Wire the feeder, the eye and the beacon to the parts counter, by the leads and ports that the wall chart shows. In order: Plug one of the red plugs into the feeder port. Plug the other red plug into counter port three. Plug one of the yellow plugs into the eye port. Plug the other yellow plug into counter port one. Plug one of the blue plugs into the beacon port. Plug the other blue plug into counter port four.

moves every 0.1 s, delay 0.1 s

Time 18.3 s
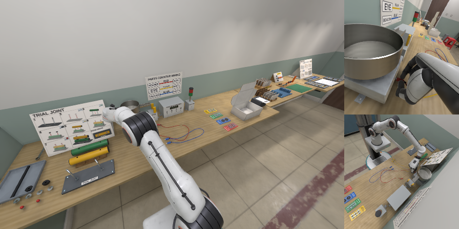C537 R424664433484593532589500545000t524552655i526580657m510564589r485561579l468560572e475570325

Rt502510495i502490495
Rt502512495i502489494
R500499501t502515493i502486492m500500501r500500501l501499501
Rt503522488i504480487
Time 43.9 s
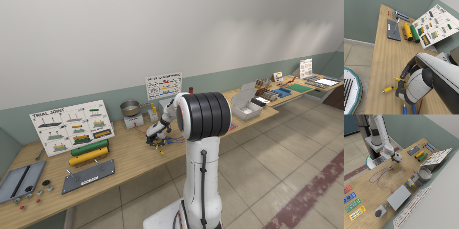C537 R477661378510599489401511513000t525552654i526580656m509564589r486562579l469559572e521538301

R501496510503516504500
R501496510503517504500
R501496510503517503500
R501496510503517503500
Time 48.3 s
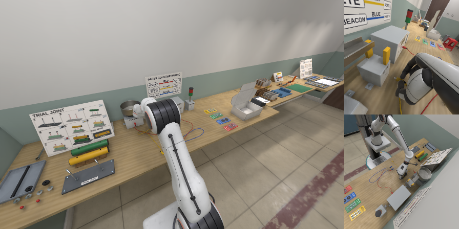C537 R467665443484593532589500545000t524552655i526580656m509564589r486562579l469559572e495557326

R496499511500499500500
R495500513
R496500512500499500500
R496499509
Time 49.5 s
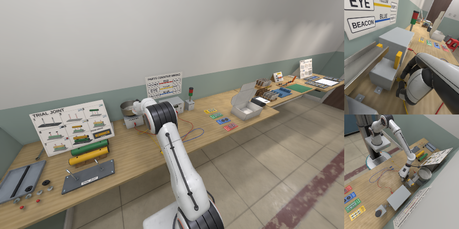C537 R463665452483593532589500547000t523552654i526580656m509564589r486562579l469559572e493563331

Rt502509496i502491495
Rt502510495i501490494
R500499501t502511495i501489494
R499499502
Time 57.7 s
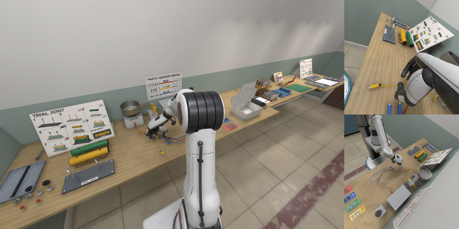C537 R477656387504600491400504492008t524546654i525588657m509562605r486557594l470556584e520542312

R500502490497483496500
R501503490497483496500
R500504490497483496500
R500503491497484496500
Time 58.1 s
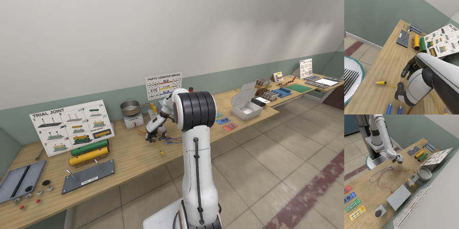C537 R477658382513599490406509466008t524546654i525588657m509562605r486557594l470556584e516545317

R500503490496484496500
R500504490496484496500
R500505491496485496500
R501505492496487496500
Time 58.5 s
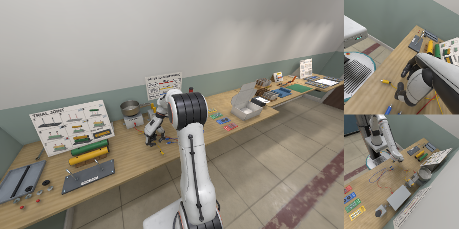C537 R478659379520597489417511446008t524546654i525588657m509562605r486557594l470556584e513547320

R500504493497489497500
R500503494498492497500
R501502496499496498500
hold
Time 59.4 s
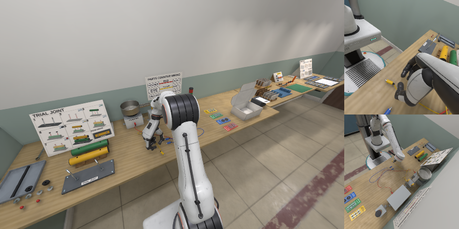C537 R479662376528595489429513431008t524546654i525588657m509562605r486557594l470556584e509550324

R512516491497500497500
R512517490497500497500
R510515492497500498500
R507514494498500498500
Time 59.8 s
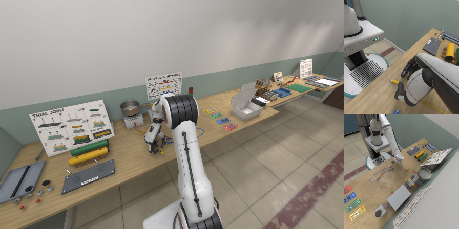C537 R484669372533593484429513430008t524546654i525588657m509562605r486557594l470556584e509553327

R505512496
R503511496
R502506498
R501502499
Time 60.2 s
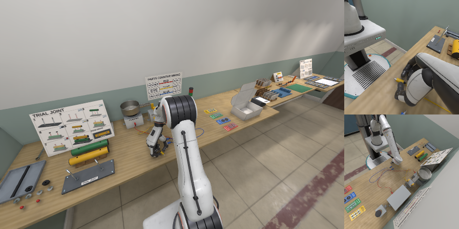C537 R486675370534592482430513430008t524546654i525588657m509562605r486557594l470556584e509554328

hold
Rt500502501i500497500
Rt500505500i500495500
Ri500495500
Rt500504500i501495500
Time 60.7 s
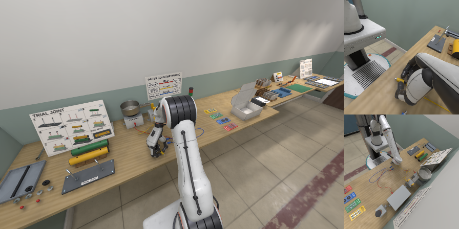C537 R486675370534592483430513430002t525550654i525584657m509562605r486557594l470556584e509554328

Ri501495500
Rt500498500i501495500
Ri500498500
Rt500504498i500497498m500500499r500500498l500500499
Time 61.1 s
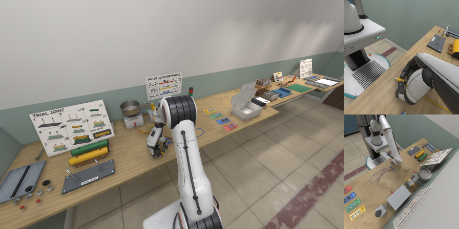C537 R486675370534592483430513430000t525549655i526579657m509562605r486557594l470556584e509554328

Rt501509496i501493495m500500495r500500496l501500496
Rt501512495i502490494r500500496
Rm500500495r500500496l501501496
Rt501508497i501493497m500500496r500500496l501501496
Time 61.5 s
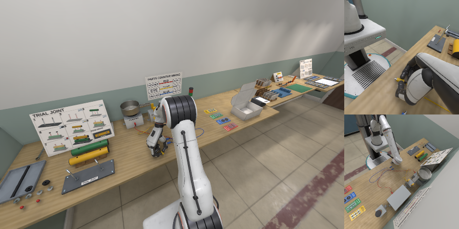C537 R486675370534592483430513430000t525551654i527578656m509562600r486557590l470556580e509554328

Rt500505498i500496498m500500496r500500496
Rm500500496r500501496l500501497
Rm500500496r500501496l500501497
R501498499i501495498m500500496r500501496l500501497
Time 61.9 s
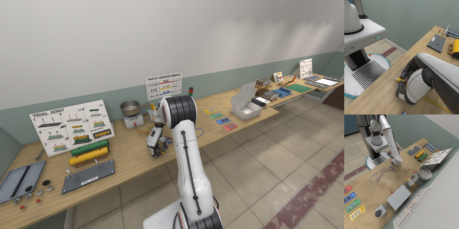C537 R486675370534592483430513430000t524551654i526579656m509562595r486557584l470557576e509554328

R501491500501501501500m500500496r499501496l500501497
R501485501501503501500
R501484503502506501500m500501497r499502498l500501498
R502488506504510502500
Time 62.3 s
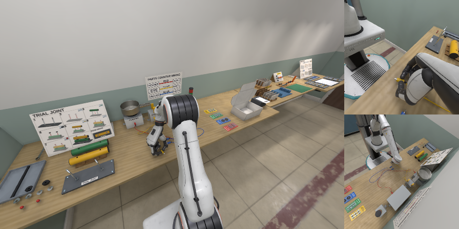C537 R486670371532593483426513434000t524551654i526578657m509562590r486559580l469559573e511551325

R504489508504514503500
R504489509505516504500i501495497m500501499r500502499
R504491510505517504500t501507497i501494496m500501500
R505491510505518504500t501508497i501493496
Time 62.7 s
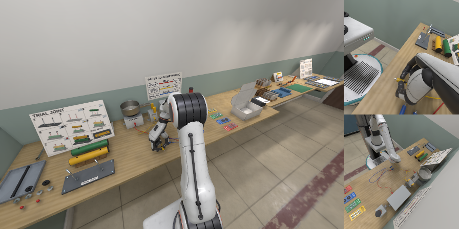C537 R486666375523596483412513454000t524551654i526578656m509564589r486561579l469559572e516547321

R504492510505518504500t501509496i502491495
R504493510505518504500t501510496i502490495
R504494510504518503500t501511495i502489494
R505493510504518503500
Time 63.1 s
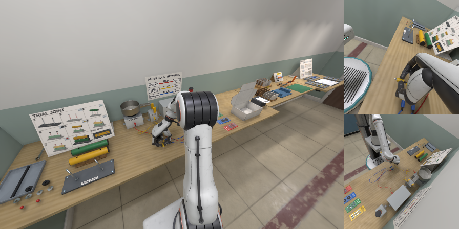C537 R487663380513598484402510481000t524551654i526579657m509564589r486561579l469559572e521544315

R504494510504518504500t501512495i502488494
R505494510504518504500
R505495511503518503500
R504495511503518503500
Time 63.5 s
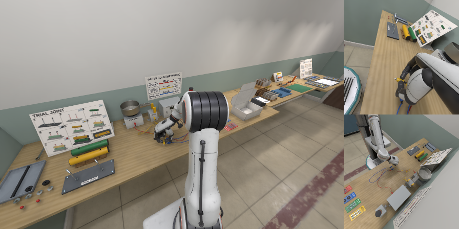C537 R489661385503599486401505510000t524551655i526578657m509564589r486561579l469559572e524541310

R504496511503518502500
R505495511503518502500
R504496511503518503500
R504496511503518503500
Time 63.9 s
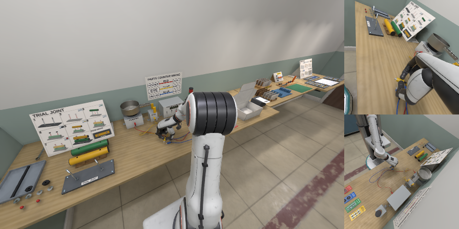C537 R490660391496599489407500537000t524551655i526578657m509564589r486561579l469559572e525539305

R504496512503518502500
R504496513503518502500
R504497513503518503500
R504497513503518503500
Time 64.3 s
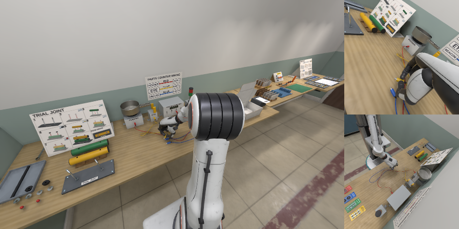C537 R491658397489599495422495562000t524551655i526578657m509564589r486561579l469559572e526537301

R504498513502518502500
R504498513502519502500
R503498514502519502500
R503497515502518502500
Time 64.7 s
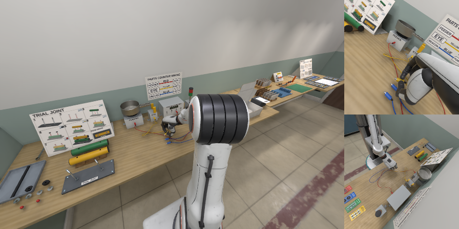C537 R492658404484599500443491581000t524551655i526578657m509564589r486561579l469559572e525537298

R503498515502518502500
R503498515502519502500
R503498516501519502500
R503498517501518502500
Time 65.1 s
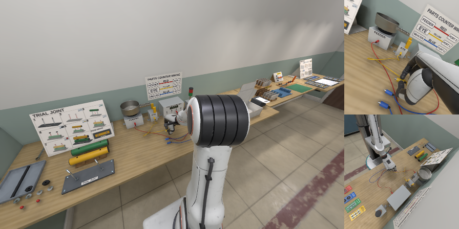C537 R494657412481598506469488594000t524551655i526578657m509564589r486561579l469559572e524536297

R503499517501518502500
R503499517501519502500
R502499518501519502500
R502499518501518502500
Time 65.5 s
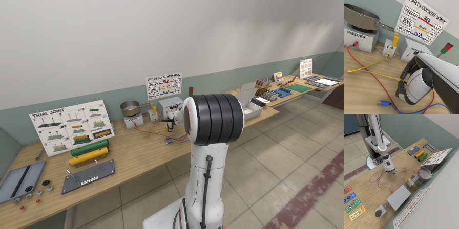C537 R495658420480597512497487599000t524552655i526578657m509564589r486561579l469559572e523537299

R502499519501518502500
R502499519500519502500
R502500519500519502500
R501499519500518502500
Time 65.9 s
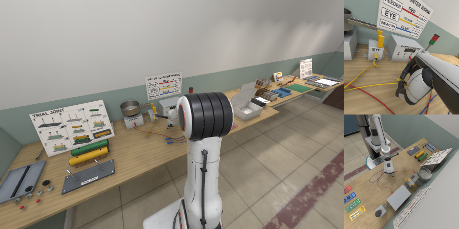C537 R496658429480596518526488596000t524552655i526578657m509564589r486561579l469559572e520539304

R501500519500518502500
R501501519500518502500
R500501520500518503500
R500502520500519503500
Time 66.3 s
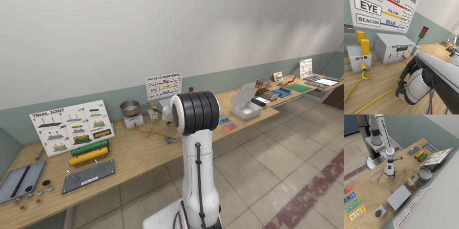C537 R497659438481596523552491585000t524552655i526578657m509564589r486561579l469559572e516542311

R500503520500519503500
R500504521500518503500
R500505521500518503500
R500506521500518503500
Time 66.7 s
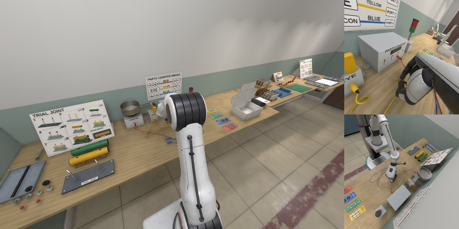C537 R497661447482595527575495566000t524552655i526578657m509564589r486561579l469559572e511548321

R500506521501516504500
R499506519501514504500
R498505515501511503500
R498504512501507501500
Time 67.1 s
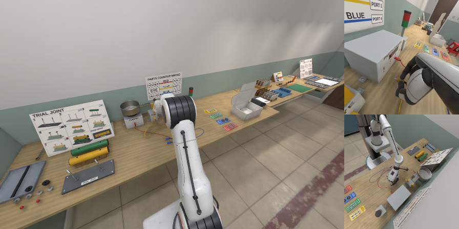C537 R497664456483594531588500548000t524552655i526578657m509564589r486561579l469559572e508556330

R499502506501504500500
hold
Rt501511495i502490494
Rt500507496i501493496m500500499
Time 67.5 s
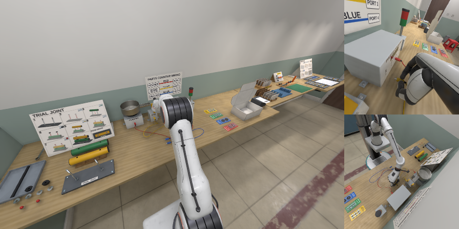C537 R496665458484593532589500545000t524552655i526579657m509564589r486561579l469559572e507558332

Rt500506497i501494497
hold
hold
R498499506
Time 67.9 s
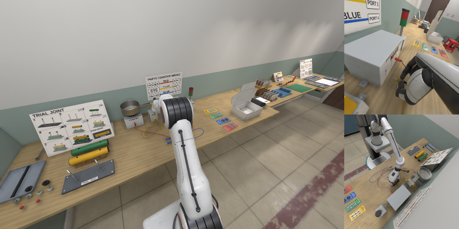C537 R496665458484593532589499545000t524551655i526579657m509564588r486561579l469559572e507558332

R495499512500501501500
R494499513
R494498513500502500500m500500501
R495498511t500508497i501492496
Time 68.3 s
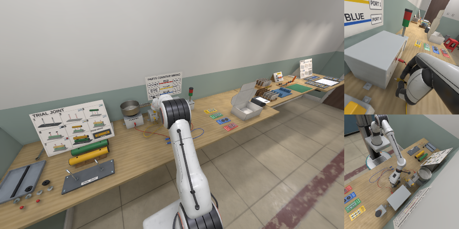C537 R494665464484593532590500543000t524551655i526579657m509564588r486561579l469559572e505562336

R496499507t500506497i501494497
R497499506t500507497i501492496
R498499506t500506497i501494497
hold
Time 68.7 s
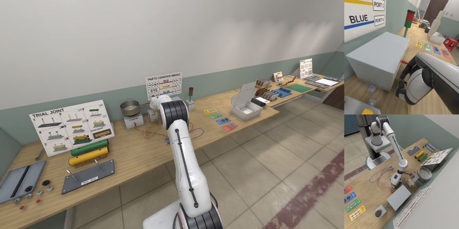C537 R492665467485594532590500543000t523552655i526579657m509564589r486561579l469559572e504565338

R499498501t501507497i501493496
Rt502508496i502492495
Rt502509496i502491495
Rt502510495i502490494
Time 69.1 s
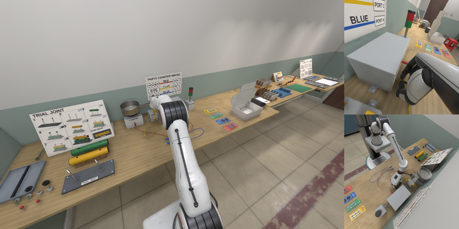C537 R492665467485593532590500543000t523552654i526579657m509564589r486561579l469559572e504565338

Rt502511495i502488494
Rt503515493i503486492l500500501
Rt504521489i504480487
Rt504522488i504479486
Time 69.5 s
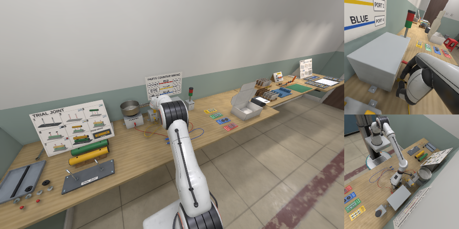C537 R492665467485593532590500543000t523552655i527579657m509564589r486561579l469559572e504565338

Ri504478486l501500500
R498498501t504522488
R496498506
R493497511
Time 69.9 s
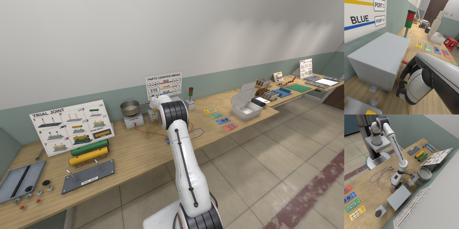C537 R492665468485593532591500542000t523552655i526579657m509564589r486561579l469559572e503566339

R493497510
hold
hold
R498497502
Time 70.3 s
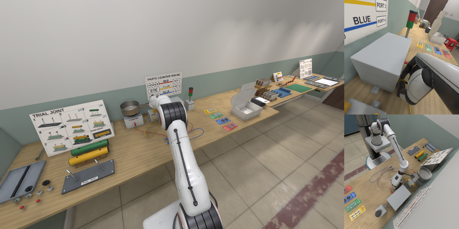C537 R491665470485593532591500542000t521553654i526579658m509564589r486561579l469559572e503567340

R499497500
R500497498
R501498496
hold
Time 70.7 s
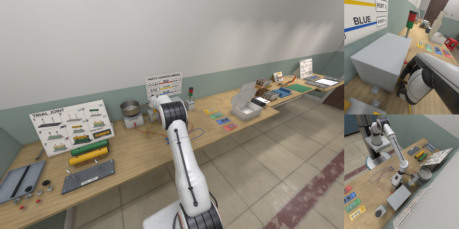C537 R491665469484593532590500543000t523553655i526579658m509564589r486561579l469559572e503566339

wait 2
Rt502511495i502488494
Rt500500499i500499500
Rt500499500i500501500
Rt500498500i500502500
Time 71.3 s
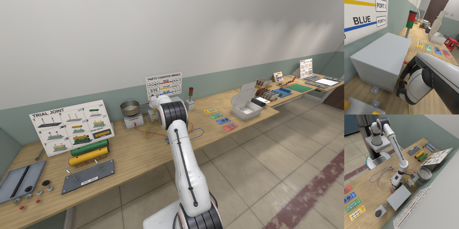C537 R491664468485593532590500543000t523552655i526579658m509564589r486561579l469559572e503566339

Rt500498500i500502500
Rt500497500i500503500
Rt501493500i499509499m500498506r500497504l501498504
Rt501495500i499507499m500499508r500495505l500498504
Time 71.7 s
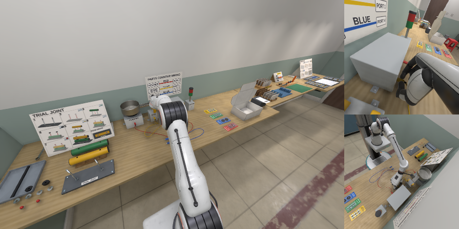C537 R491664468485593532590500543003t523549655i526583658m509564589r486561580l469559572e503566339

Rt501497500m500500508r500499507l501498508
Rm499500509r500499505l501499506
R502494497i500499500m499499507
R503486494m500500503r500500503l500500502
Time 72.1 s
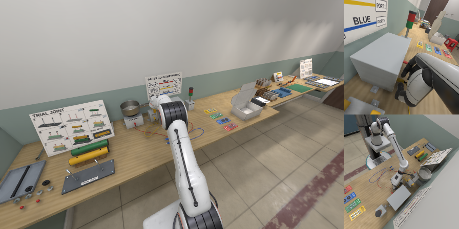C537 R491664468485593532590500543010t524545655i525589657m509562601r486558588l470556581e504565338

R504481490500498499500m500500503r500500503l500500503
R506483484499494498500r500500503
R507488478499489497500r500500503
R508490473500486496500r500500503l501499501
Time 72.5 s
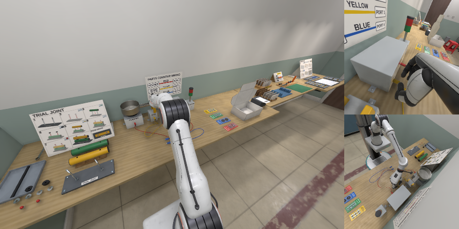C537 R493658464485594531588499547009t524545655i525588657m509562604r486557591l469556583e505560334

R508491472500484495500
R507493472500482495500
R507495471499482496500
R507496471499482497500
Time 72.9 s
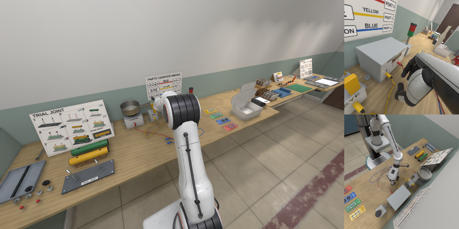C537 R496655450484595527571492570009t524545655i525588657m509562605r486557594l470555585e512547319

R507496472500482497500
R506497471501482498500
R506498471501482498500
R506499471500482498500
